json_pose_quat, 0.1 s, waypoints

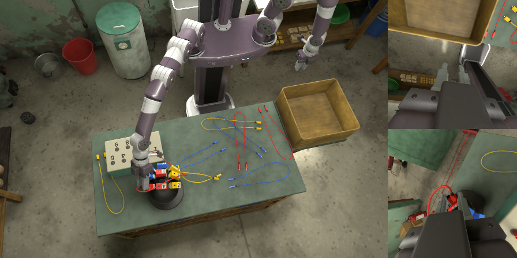R 664 -537 239, 60 -15 -78, -69 -59 -41, 26. L 210 370 254, 0 0 -100, -1 -100 0, 26. Base. Camera 971 -378 1446, -40 9 -91, 21 98 1
{"right": {"position": [0.664, -0.537, 0.239], "rotation": [0.078, -0.834, 0.443, -0.320], "gripper": 0.026}, "left": {"position": [0.210, 0.370, 0.254], "rotation": [0.000, -1.000, 0.004, -0.001], "gripper": 0.026}, "base": [0.000, 0.000, 0.000]}

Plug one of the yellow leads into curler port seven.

{"right": {"position": [0.664, -0.537, 0.238], "rotation": [0.082, -0.833, 0.443, -0.321]}, "left": {"position": [0.210, 0.369, 0.254], "rotation": [0.000, -1.000, 0.000, 0.001]}}
